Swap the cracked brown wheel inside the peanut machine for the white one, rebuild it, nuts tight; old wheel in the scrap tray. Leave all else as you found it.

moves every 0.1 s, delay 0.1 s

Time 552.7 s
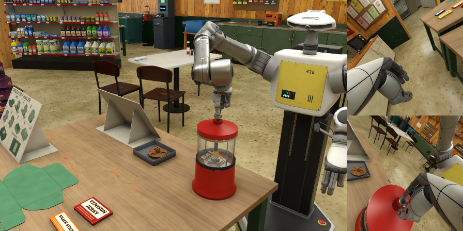C522 R541607527500600499509501600023t514523634i517579635m506546579r489544571e538534582 L624644455500600500550500587030t515473634i525427635m507426635r489456571e722564468

R500498501500446501500
R500499502500446501500
R500499502500446501500
R499498501500446501500e498483520
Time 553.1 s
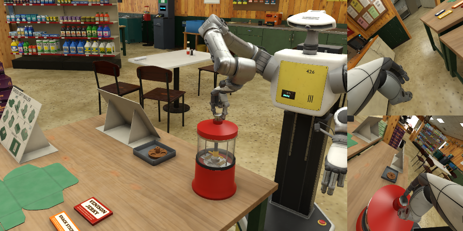C522 R542607527500600500437500578024t514523634i517579635m506547580r489544571e539527586 L624644455500600500550500587030t515473634i525427635m507426635r489456571e722564468

R499498501500446501500
R500498501500446501500
R500498501500446500500
R500498502499446500500e482498543
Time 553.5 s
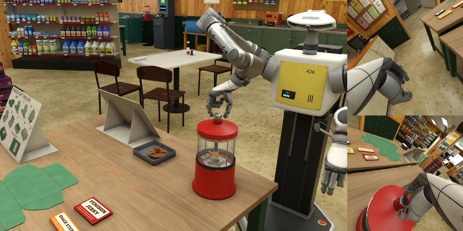C522 R541607527500600500401500513024t514523634i517579635m506547580r489544571e535522599 L624644455500600500550500587030t515473634i525427635m507426635r489456571e722564468

R500499502499446500500
R500499502499446500500
R500499502499446500500
R499499502499447500500e479521548
